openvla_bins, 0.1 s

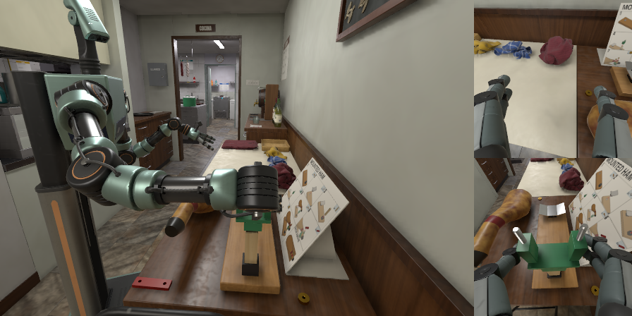R 46 124 597, 5 31 95, 100 3 -6, 87, tips 0 -54 146, 12 51 147, -12 51 147. L -145 -79 1275, 85 47 24, 6 36 -93, 126, tips 0 75 145, 12 -74 147, -12 -74 147. Base. Camera 556, 1 -95 -30

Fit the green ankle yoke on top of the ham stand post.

127 131 129 130 128 128 148 128 128 128 128 128 128 128 128 128 128 128 128 128 128 128 255 128 128 128 128 128 128 128 128 128 128 128 128
